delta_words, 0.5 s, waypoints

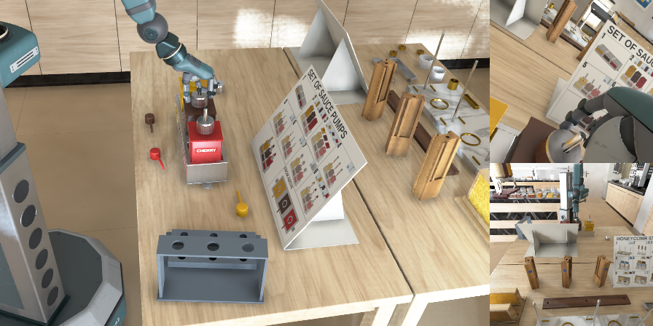R -74 752 1180, 1 100 8, 100 0 -7, 28, tips 2 17 125, 28 75 125, 6 45 70. Base. Camera 1723, 4 64 77, 100 -7 0

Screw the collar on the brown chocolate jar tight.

R right 0 tipaway 0 close 28t500517499i502483498m500500500 B500500500
